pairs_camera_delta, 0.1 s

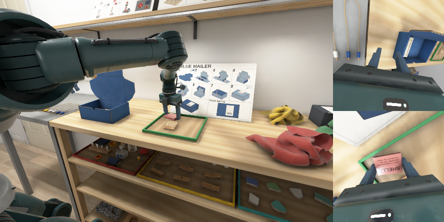R 30 25 831, 11 90 43, 76 20 -61, 68. L -540 -123 935, 43 85 31, 83 -24 -49, 40. Base. Camera 321, -3 -94 -34

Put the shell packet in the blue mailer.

R: position x=+0 y=-14 z=-5 rotation rx=-0.1 ry=+0.1 rz=+0.0 grip=-10 | base forward=+0 left=+0 turn_left=+0.0
